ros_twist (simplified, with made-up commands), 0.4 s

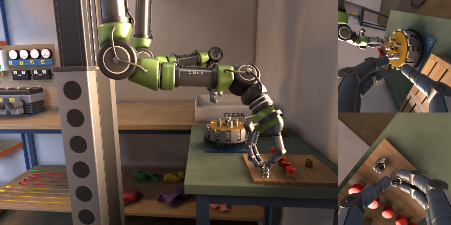R 467 -212 889, 0 -1 -100, -75 66 -1, 11, tips 0 -14 146, 12 14 147, -12 14 147. L 361 174 1016, 9 -87 -48, -20 46 -87, 20, tips 0 19 146, 12 -18 146, -12 -18 147. Base. Camera 296 -873 1167, -13 97 -20, 99 12 -3

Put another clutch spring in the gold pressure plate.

right_twist: {linear: {x: 0.000, y: 0.005, z: 0.045}, angular: {x: 0.00, y: 0.00, z: 0.00}}
right_gripper: {position: 0.000}
right_thumb: {thumb_x: 0.000, thumb_y: 0.018, thumb_z: -0.011}
right_index: {index_x: 0.000, index_y: -0.010, index_z: -0.006}
right_middle: {middle_x: 0.000, middle_y: -0.010, middle_z: -0.006}
left_twist: {linear: {x: 0.000, y: 0.000, z: 0.000}, angular: {x: 0.00, y: 0.00, z: 0.00}}
left_gripper: {position: 0.020}
left_thumb: {thumb_x: 0.000, thumb_y: 0.000, thumb_z: 0.000}
left_index: {index_x: 0.000, index_y: 0.000, index_z: 0.000}
left_middle: {middle_x: 0.000, middle_y: 0.000, middle_z: 0.000}
cmd_vel: {linear: {x: 0.000, y: 0.000}, angular: {z: 0.000}}
